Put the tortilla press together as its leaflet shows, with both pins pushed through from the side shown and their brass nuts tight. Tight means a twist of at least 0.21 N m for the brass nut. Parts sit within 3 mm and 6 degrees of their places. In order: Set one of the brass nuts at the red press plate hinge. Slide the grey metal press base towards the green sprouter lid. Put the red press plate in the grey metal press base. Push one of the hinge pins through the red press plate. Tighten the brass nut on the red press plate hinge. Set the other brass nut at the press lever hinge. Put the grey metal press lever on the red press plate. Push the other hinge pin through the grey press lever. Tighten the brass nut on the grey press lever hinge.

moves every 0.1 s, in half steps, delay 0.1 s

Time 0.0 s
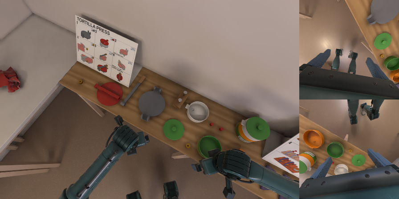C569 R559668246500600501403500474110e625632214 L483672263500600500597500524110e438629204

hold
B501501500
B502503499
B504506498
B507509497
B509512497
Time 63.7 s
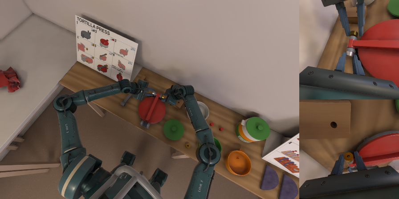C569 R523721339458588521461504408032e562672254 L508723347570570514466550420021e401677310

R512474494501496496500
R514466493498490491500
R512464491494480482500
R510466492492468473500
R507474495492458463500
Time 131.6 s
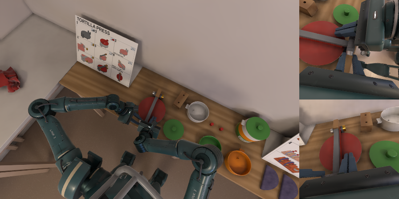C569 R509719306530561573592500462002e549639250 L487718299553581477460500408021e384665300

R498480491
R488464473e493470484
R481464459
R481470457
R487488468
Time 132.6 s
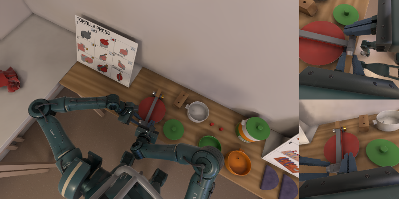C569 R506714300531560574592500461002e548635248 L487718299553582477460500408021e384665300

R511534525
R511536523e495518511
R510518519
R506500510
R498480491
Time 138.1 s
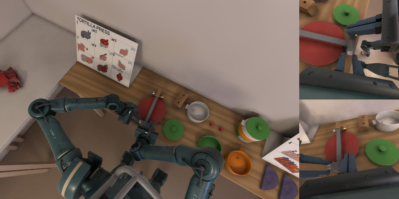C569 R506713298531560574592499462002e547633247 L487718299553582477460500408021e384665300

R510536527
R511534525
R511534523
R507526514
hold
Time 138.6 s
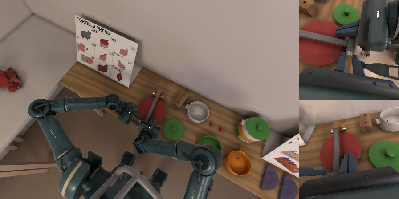C569 R509719306531561573592500461002e548638249 L487718299553581476460500408021e384665300

hold
R502502500
R503494503
R498478491e496480491
R488464473e493470484
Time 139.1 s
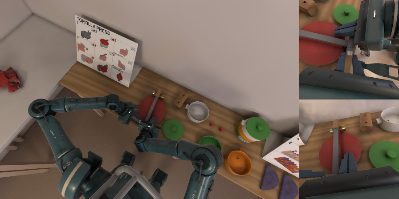C569 R509718306531562573592499462002e549638249 L487718299553581477460500408021e384665300

R481464459e491470484
R481472457
R486490470
R493508486
R503520505
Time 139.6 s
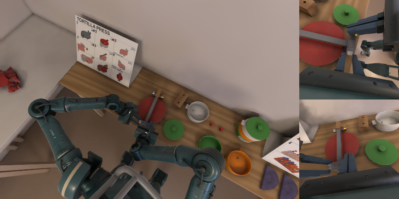C569 R505712297531561573592499462002e547632246 L487718299553581477460500408021e384665300

R508526518
R511532525
R512536527
R511534525
R511532525
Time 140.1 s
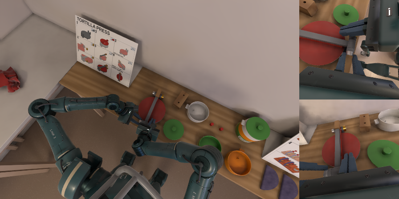C569 R508716303531560574592500461002e547636248 L487718299553581477460500408021e384665300

R508518518e499508504
R506500510e498494498
R498478491
R488464473
R481466459
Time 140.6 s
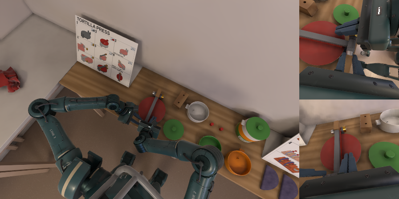C569 R508716304531561573592499462002e548636248 L487718299553581477460500408021e384665300

R481472457
R487490468
R493508484
R503520505
R508526518e496512507
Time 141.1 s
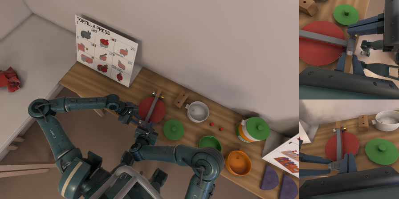C569 R505712297531560574592499462002e547632246 L487718299553581477460500408021e384665300

R511532525
R513536525
R513534525
R511534523
R507528514
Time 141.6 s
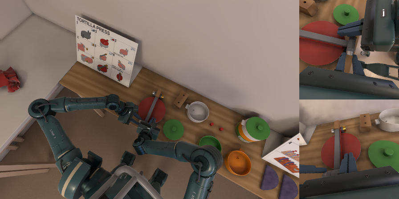C569 R508717304531561573592500462002e547636249 L487718299553581477461500408021e384665300

hold
hold
hold
R500506498498500500500
R501498496496504499532
R503484495491512502500
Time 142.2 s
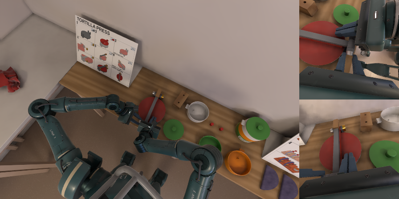C569 R509719305530562572592500461002e548638249 L487718299553581477460500408021e384665300

R504470491484520509500
R507468485474532517500
R508470481466542523500e516492491
R507476479465546529500
R505482477464548533500
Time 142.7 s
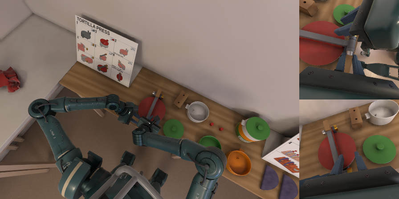C569 R510712302537577551581500442034e551635247 L487718299553581477460500408021e384665300

R503488476467548536500
R501488478471550538500
R499490479475550539500
R498494481478550542500
R496496483483548545500
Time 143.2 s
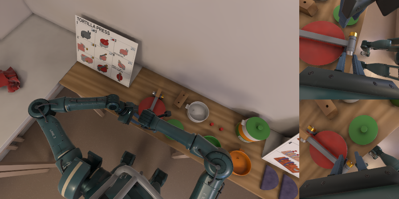C569 R511708296521597512547501412034e559640247 L487718299553581477460500408021e384665300

R495498485487550546500
R495500487491550547500
R494502488495548548500
R496504491500548547500
R495508493503548548500
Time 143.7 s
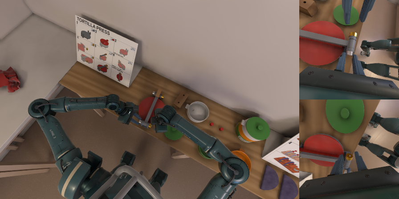C569 R509708292479598501503502400034e576649241 L487718299553581477460500408021e384665300

R493514496506544545500
R492520498508538537500
R489526502506528526500
R487526505505518515500
R487522505
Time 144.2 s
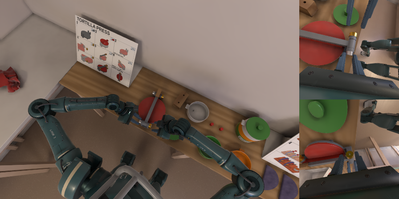C569 R508712291449584519466501406034e590658230 L487718299553581477460500408021e384665300

R491516504502502502500
hold
hold
R500500500
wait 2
R498504502
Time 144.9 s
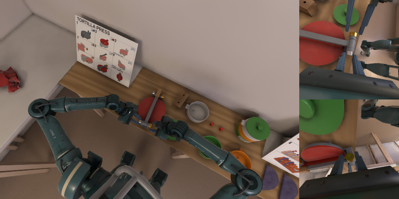C569 R505715292447582522462500407034e590660231 L487718299553581477460500408021e384665300

R495508503
R493512503
R491512502
hold
R498502502
